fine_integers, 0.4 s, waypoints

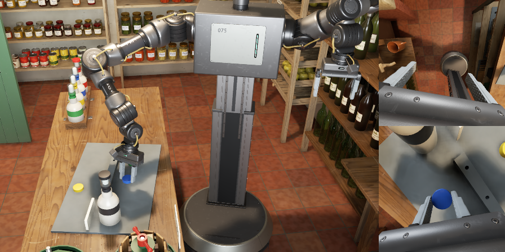R 491 -391 85, 24 -7 -97, -30 -95 0, 41. L 430 343 503, 0 0 -100, 0 -100 0, 110. Base. Camera 1719 37 1187, -82 -12 -55, -15 99 1
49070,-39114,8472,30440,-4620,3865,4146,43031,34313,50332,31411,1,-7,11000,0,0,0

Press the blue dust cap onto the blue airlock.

36863,-47646,12294,30296,-5305,3819,2953,42983,34319,50387,31412,2,8,11000,-4,0,1
